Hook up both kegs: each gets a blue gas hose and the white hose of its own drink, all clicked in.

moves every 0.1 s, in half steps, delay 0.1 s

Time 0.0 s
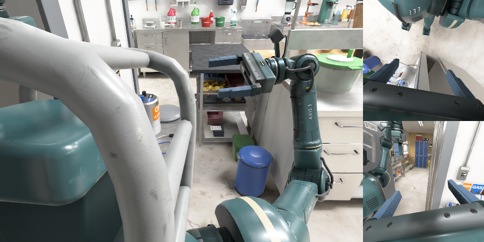C531 R518547378401507492490471595110e582611352 L433540330500600500402500479110e387521282

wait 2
B500498502
B501495504
B502493506
B502491507
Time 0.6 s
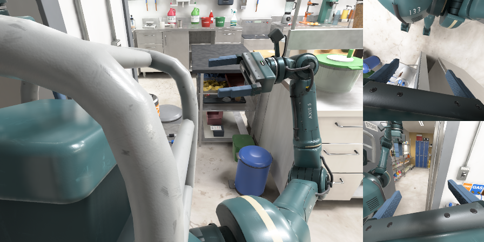C531 R518547379401507491489471595110e582611353 L434540331500600500402500478110e388521282

B503490509
B503488511
B504485512
B504483514
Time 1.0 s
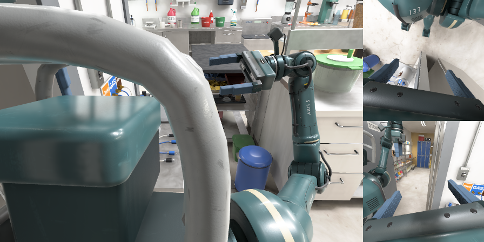C531 R519547382401507488486471595110e584611358 L437541332500600500403500475110e392521282

B505481516
B505479518
B505478519
B506476520
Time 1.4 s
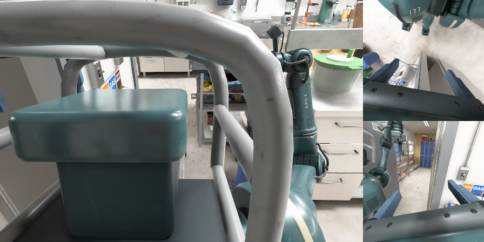C531 R522547388402507483482471594110e588611367 L442540333500600500405500470110e399521282

B507474522
B507473523
B507471524
B508470526
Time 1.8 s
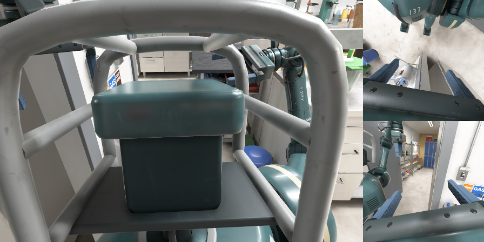C531 R524547396403507476475471593110e591611379 L448540336500600500407500464110e409521282

B508468527
B509467528
B509466529
B509465530
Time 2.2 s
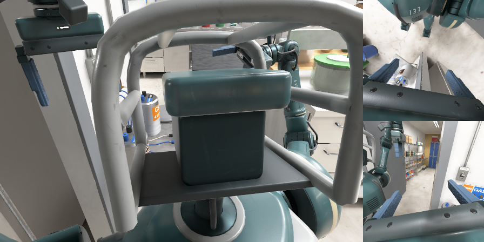C531 R527547406405507469468471590110e595611395 L456540340500600500410500456110e421521283

B509464531
B510463532
B510462532
B510461533
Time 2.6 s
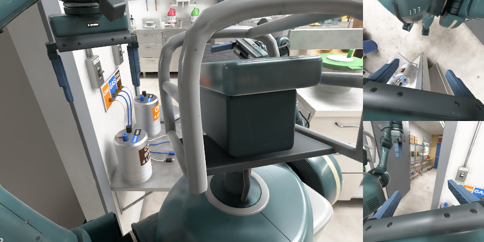C531 R528547418409507460459471587110e597611412 L464540345500600500415500448110e434521285

B511461533
B511461534
B511460534
B510460534
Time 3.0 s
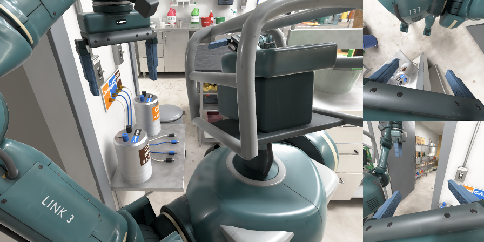C531 R529547431413507451451471582110e598611432 L472541352500600500420500439110e449521289

B510460534
B511460534
B511460535
B511460534
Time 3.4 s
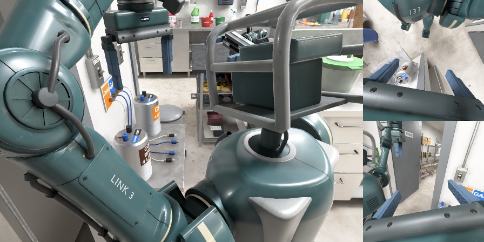C531 R528547442418507443443471577110e597611453 L479540359500600500426500432110e463521294

B510460534
B510461533
B510462533
B510462532
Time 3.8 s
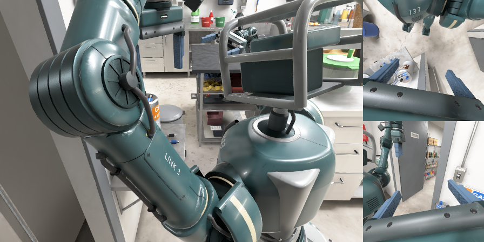C531 R526547456425507434435471570110e594611472 L487540368500600500434500424110e477521301

B510463532
B510464531
B510464530
B509465529
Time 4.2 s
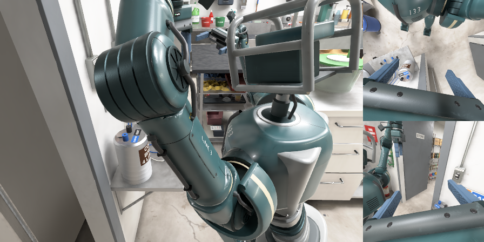C531 R523547468432507427428471564110e588611490 L492540376500600500442500418110e489521309

B508467528
B508469527
B508470526
B507471524
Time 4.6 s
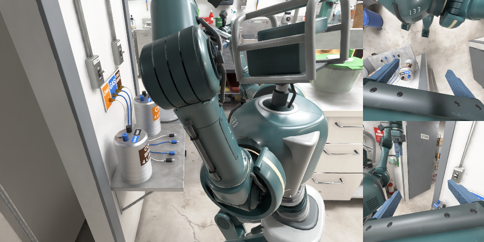C531 R519547478439507421423471557110e583611506 L497540384500600500449500414110e499521316

B507473523
B507474522
B506476521
B505478519
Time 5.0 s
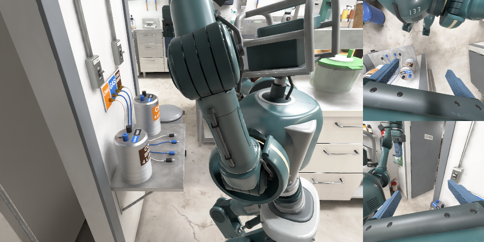C531 R516547486444507417420471552110e577611519 L500540391500600500455500411110e507521324

B505480517
B505481516
B504483514
B504485512
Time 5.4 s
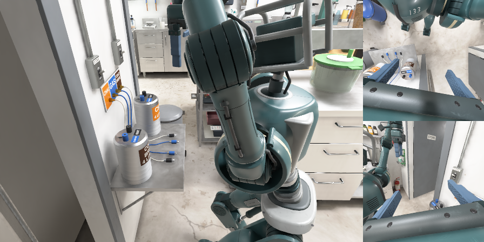C531 R513547492448507415417471548110e572611528 L502540396500600500460500408110e513521329

B503487511
B503490509
B502492507
B501494505
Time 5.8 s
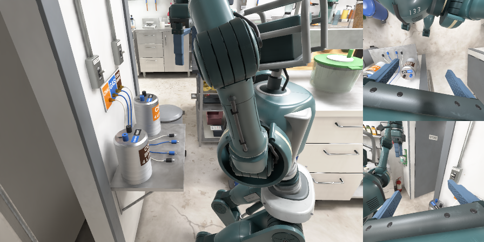C531 R511547495451507413416471545110e568611534 L503540399500600500463500407110e516521333

B501495504
hold
hold
hold
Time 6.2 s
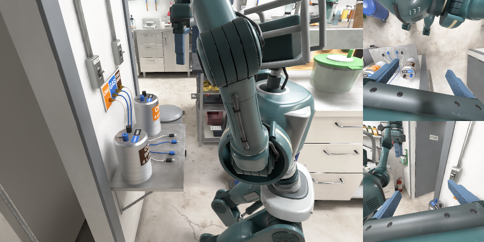C531 R510547496452507413415471544110e567611536 L503540400500600500464500407110e517521335

hold
hold
hold
hold
R502498495496498497500
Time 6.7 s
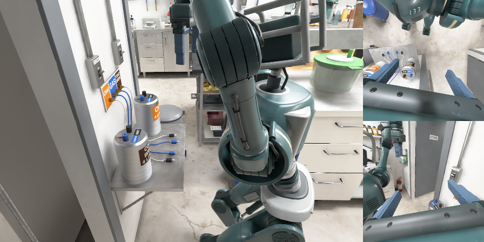C531 R510547496452507413415471544110e567611536 L503540400500600500464500407110e517521335

R501494488490496494500e508498503
R501490479484494490500e519494506
R502488474478492484500e523496506
R502484470471490479500e523494506
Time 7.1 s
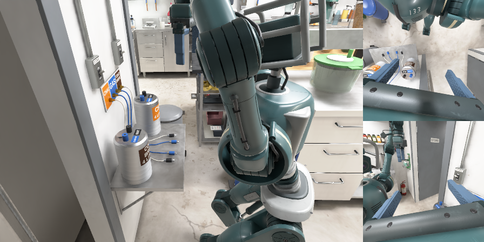C531 R510545493455502411412480543110e569610536 L503540400500600500464500407110e517521335

R497482468463488472500e531494507
R493482470455486465500e538494507
R485484476448486457500e542494507
R474486484441490447500e544490506
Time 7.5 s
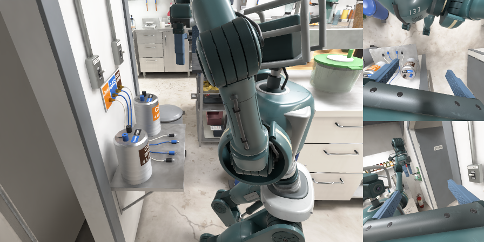C531 R509541486462485409408514536110e575609538 L503541400500600500464500407110e517521335

R460494496434492438500e548486506
R445510511429496429500e547482505
R428530526425500422500e549480504
R417556541420506415500e553476502
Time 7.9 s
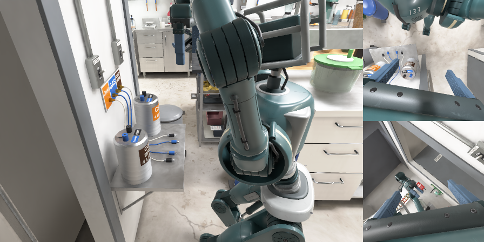C531 R499542486453462421428568510110e585606539 L503540400500600500464500407110e517521335

R412590557418514407500e554476499
R416626568418520403500e553474497
R430660573420526402500e547470496
R452692572422532401500e547468496
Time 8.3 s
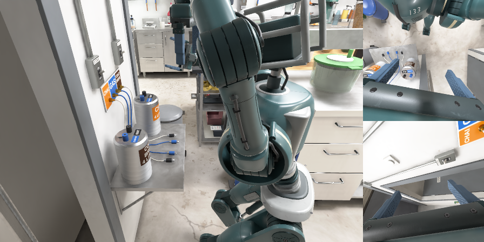C531 R481565499418468453487591461110e597601539 L503540400500600500464500407110e517521335

R486714568426536401500e545466492
R523724558433540402500
R556718543440542407500
R583704529446542413500
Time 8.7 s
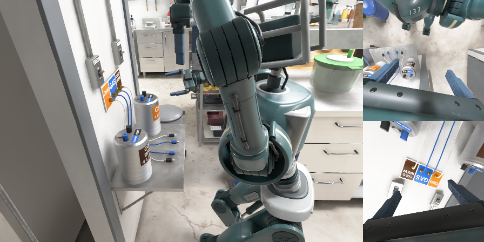C531 R481611513403520484524551418110e606594537 L503540400500600500464500407110e517521334

R600682515453538418500e528472492
R610652504459534426500e523478492
R608620496468530438500e520482492
R597590492476526449500
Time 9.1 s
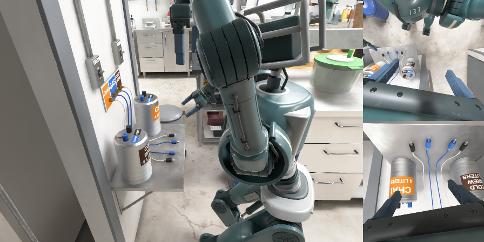C531 R503648515426567493515506401110e613588535 L503540400500600500464500407110e517521335

R579564491481520460500
R555542489488514472500
R529522494494506485500
R509506500
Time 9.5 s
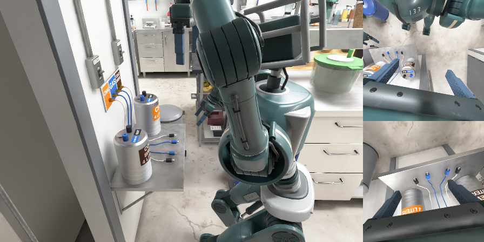C531 R518660513445583493501492400110e615584534 L503540400500600500464500407110e517521335

hold
R498498501500500500500
hold
R496500500500500500460
R487502498501500497460
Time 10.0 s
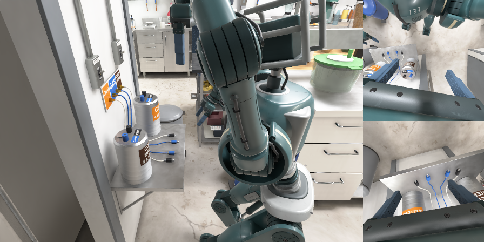C531 R519660513446584492501491400110e615584534 L503540400500600500464500407110e517521335

R473504496500500491460
R451508492501500484460
R432514490501500477460
R421520487503502471460e383606513
